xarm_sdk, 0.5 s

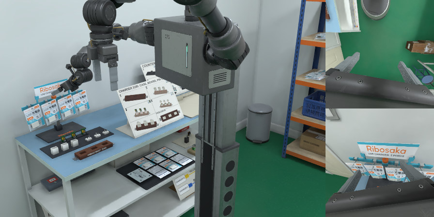R 442 -692 1096, 41 -78 -48, -85 -52 12, 110. L 545 204 1387, 0 0 -100, 0 100 0, 110. Base. Camera 944 1151 1703, -50 -78 -38, -84 55 -2
right.set_servo_cartesian([441.9, -691.5, 1096.4, 165.5, -60.1, -45.9])
right.set_gripper_position(850)
left.set_servo_cartesian([545.1, 203.8, 1386.8, -180.0, 0.0, -180.0])
left.set_gripper_position(850)
base.move(0.0, 0.0, 0.0)

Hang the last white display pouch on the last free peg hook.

finish()
